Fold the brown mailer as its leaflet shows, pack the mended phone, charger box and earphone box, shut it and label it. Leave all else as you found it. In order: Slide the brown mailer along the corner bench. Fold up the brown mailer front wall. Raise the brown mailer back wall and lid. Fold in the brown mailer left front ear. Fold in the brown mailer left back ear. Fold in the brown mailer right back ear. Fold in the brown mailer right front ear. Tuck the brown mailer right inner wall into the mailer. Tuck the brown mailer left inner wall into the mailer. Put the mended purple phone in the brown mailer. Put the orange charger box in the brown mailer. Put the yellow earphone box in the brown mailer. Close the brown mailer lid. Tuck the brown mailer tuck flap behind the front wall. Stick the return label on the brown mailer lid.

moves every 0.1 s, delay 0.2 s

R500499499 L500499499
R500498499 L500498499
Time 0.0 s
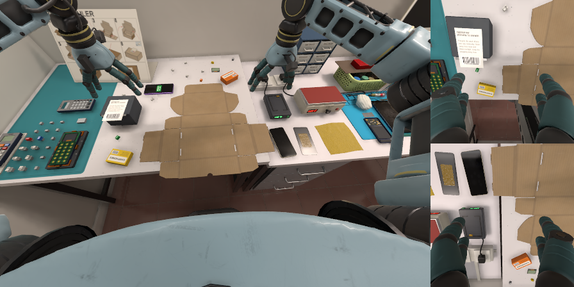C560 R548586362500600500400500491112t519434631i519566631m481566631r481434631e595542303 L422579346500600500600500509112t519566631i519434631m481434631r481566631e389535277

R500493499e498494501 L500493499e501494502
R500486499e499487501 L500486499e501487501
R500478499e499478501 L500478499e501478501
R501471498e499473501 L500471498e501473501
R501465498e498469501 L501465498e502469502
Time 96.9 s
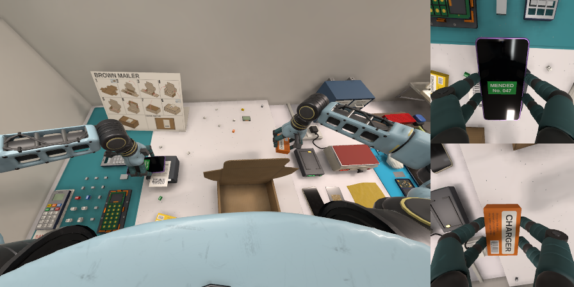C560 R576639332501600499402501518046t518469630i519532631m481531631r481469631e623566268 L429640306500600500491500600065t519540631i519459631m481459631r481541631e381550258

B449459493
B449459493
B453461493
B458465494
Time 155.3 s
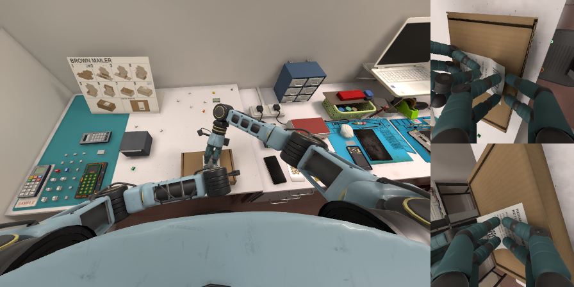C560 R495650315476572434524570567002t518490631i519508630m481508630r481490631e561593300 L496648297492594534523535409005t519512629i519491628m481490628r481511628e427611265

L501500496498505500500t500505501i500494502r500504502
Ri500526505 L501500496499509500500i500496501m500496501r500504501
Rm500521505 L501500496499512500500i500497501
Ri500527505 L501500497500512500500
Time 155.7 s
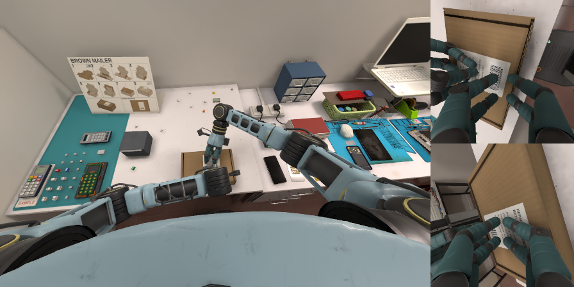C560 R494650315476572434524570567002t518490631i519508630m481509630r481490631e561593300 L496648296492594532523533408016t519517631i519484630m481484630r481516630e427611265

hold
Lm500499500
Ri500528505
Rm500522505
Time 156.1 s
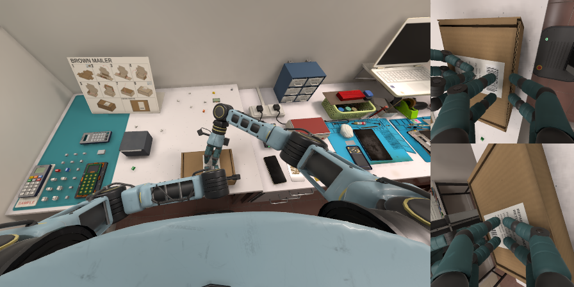C560 R495650315476572434524570568003t518490631i519508630m481509630r481490631e561593300 L497648295495594533512533406019t519518631i519482631m481483631r481518631e425610265

hold
Ri500529505
hold
L500500501
R501507500i500529505m500523505 L500500502
Ri500530505m500523506
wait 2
Ri500530505
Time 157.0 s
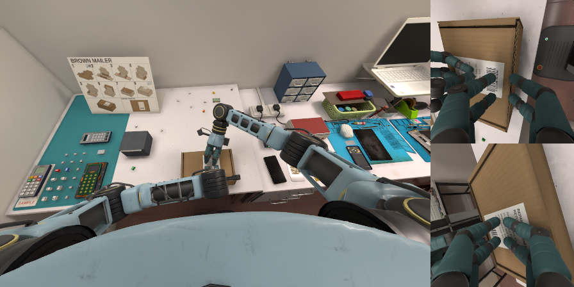C560 R494649315476572434524570568003t518490631i519509631m481510631r481490631e561593300 L497648295496594533512533406019t519518631i519482631m481482631r481518631e425610265

hold
L500500500501500500500
Ri500530505 L501500494507501500500t500497500i500505499m500505499r500495499
Rm500523505 L501501487515501501500t500498500i500502500m500502500r500498500
L501502482521502502500t500497499i500505499m500505499r500495499
Ri500531505 L501502480524502503500t500501500i500499500m500499500r500501500e501503495
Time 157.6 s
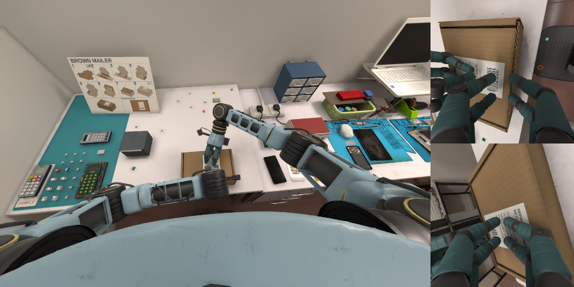C560 R494649315476572434524570568004t518490631i519509631m481510631r481490631e561593300 L497648294496593536512536408016t519516631i519484630m481484631r481516630e425610265

L501502480524502503500t500501501i500499501m500499501r500501501e503503496
L502503481524501502500t500501501i500498501e506503496
L502505482523501502500e508505493
Ri500531505m500523504 L502508484521501502500e507507487
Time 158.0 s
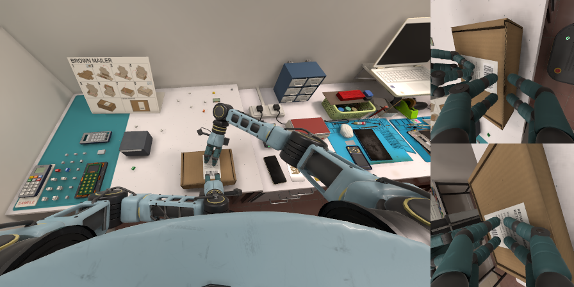C560 R494649315476572434524570568004t518490631i519510631m481510631r481490631e561593300 L497648288494580559508560420016t519516631i519485631m481484631r481516631e425611263

L501516488516502502500e504508482
R501508500501500499500 L500523493511501501500e502507483
R501507499507500497500 L499529499506501501500
R500506498513500494500e515498500 L499531504
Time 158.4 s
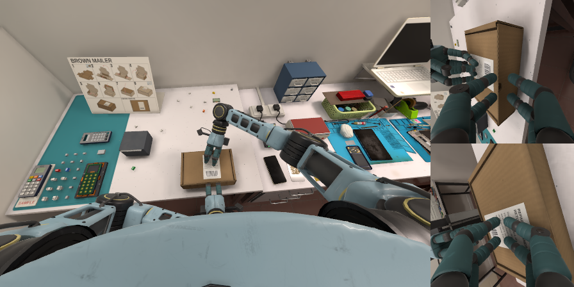C560 R494649315476572434524570568004t518490631i519510631m481510631r481490631e561593300 L498650284493566575506575434016t519516631i519484631m481484631r481516631e427613260

R500504497518501493500 L499526510
R500504496518501493500m500522504 L499519513
R501505490513501495500 L499510511
R503506484m500520504
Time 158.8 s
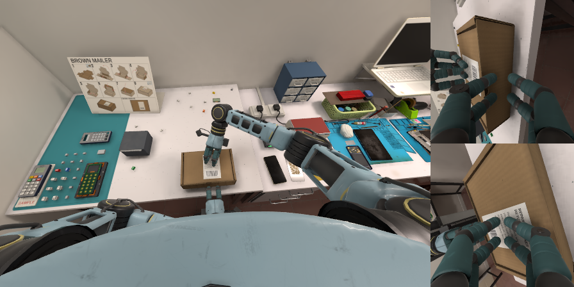C560 R494649315480581445527558577005t518490631i519511631m481511632r481490631e567592301 L498660285493561579505579439016t519516631i519484631m481484631r481516631e428614257

R504507477503500498500i500527504
R505509471i500524504m500515503
R505510467i500521504m500512503 Lm500498500
R505512465i500517503m500509502
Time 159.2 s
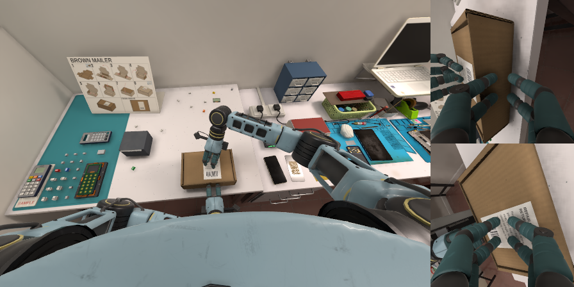C560 R495648310482587454529549582012t518490631i519518633m481518633r481490631e572592298 L498662286493562578505579438015t519516631i519485631m481486631r481516631e428614256

R505511466i500515503m500506502 Li500498501
R505509467i500513503m500504502 L499499499t500506500i500492501m500491501r500506500
R506499475i500511503m500503502 L489497491t500512500i500483500m500482500r500512500
R509487485t500493500i500518502m500510501r500493500 L476494482i500481500m500480500
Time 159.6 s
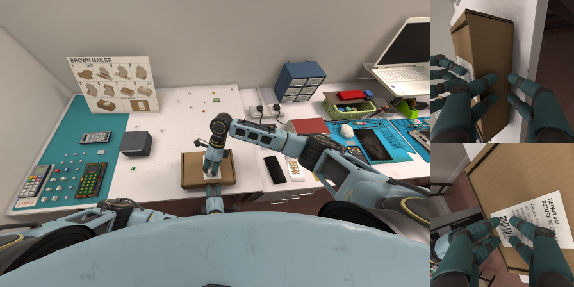C560 R495648303482588455529548583013t518490631i519519633m481519633r481490631e575594296 L498662286493562578505579438015t519516631i519485631m481485630r481516631e428614256

R520479498t500487500i500524500m500516499r500487500 L456492480i500482500m500482500e460489494
R533476509i500520498m500507498 L442491482i500491500m500490500e447481495
R547478515i500497497m500498497 L432491486i500501500m500502500e439473495
R556482518i500486497m500494498 L428491489i500505500m500506501e435466493
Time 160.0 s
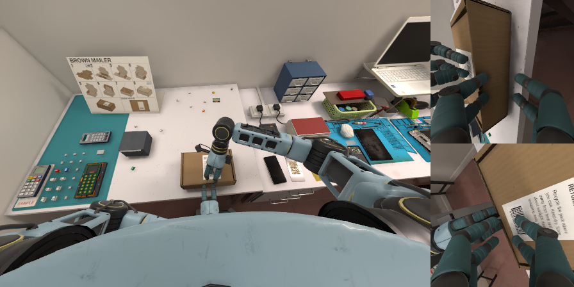C560 R499644297483587454529549582039t518481631i519536635m481529634r481482631e581593294 L489660281494562578505578438045t519528631i519467631m481467630r481527631e417611254

R560483519i500485498m500495499 L426490489i500506500e435460489
R561484519 L429490491e440456487
R561484519 L448493493m500502500
R558485519 L471496496
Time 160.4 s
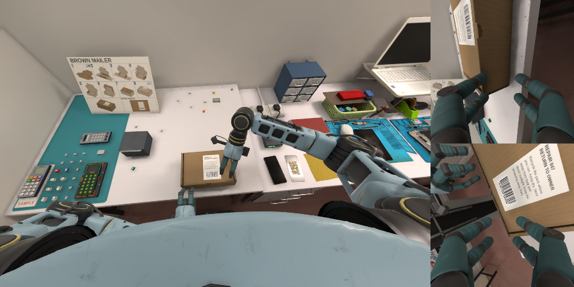C560 R514639302483587454530550582035t518477631i519528632m481525631r481477631e592588292 L469658278494562578505578438042t519528631i519470631m481470631r481528631e401603252

R543489514m500499500 L490499498
hold
hold
hold
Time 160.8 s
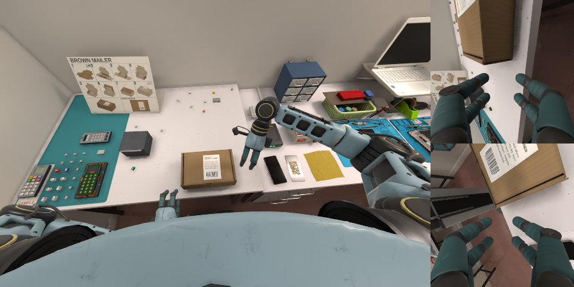C560 R534633309483587453530550582031t518477631i519524631m481524631r481477631e604581287 L456656277493562578505579438040t519528631i519472631m481472631r481528631e390594250

hold
hold
hold
hold
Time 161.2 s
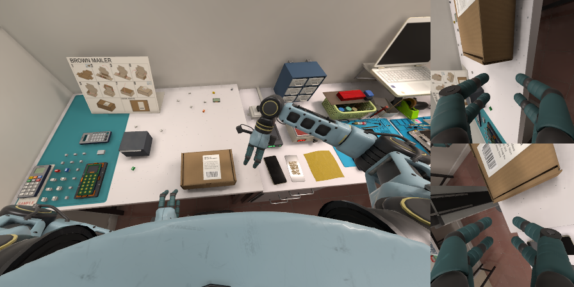C560 R535633309483587453529550582031t518477631i519524631m481523631r481477631e604581287 L456656276493562578505579438040t519528631i519472631m481472631r481528631e390594249

L500500498
hold
hold
hold
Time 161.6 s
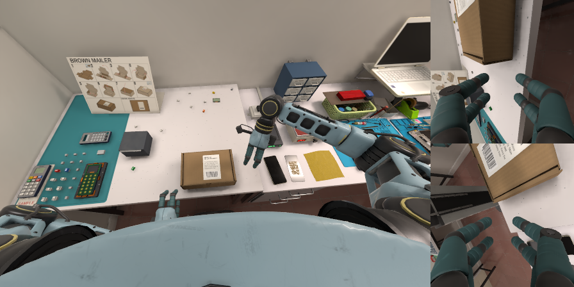C560 R535633309483587453529550582031t518477631i519524631m481523631r481477631e604581287 L456656276493562578505579438040t519528631i519472631m481472631r481528631e390595249

hold
hold
L500500499
hold
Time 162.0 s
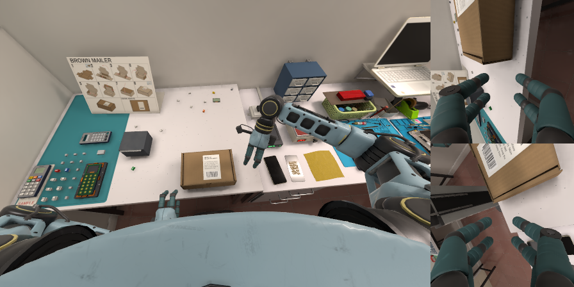C560 R535633309483587453529550582031t518477631i519524631m481523631r481477631e604581287 L456656276493562578505579438040t519528631i519472631m481472631r481528631e390595249

hold
hold
hold
hold
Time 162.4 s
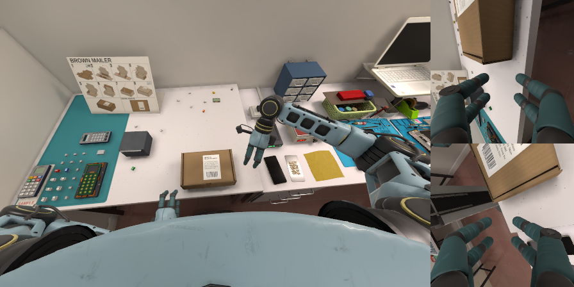C560 R535633309483587453529550582031t518477631i519524631m481523631r481477631e604581287 L456656276493562578505579438040t519528631i519472631m481472631r481528631e390595249

done
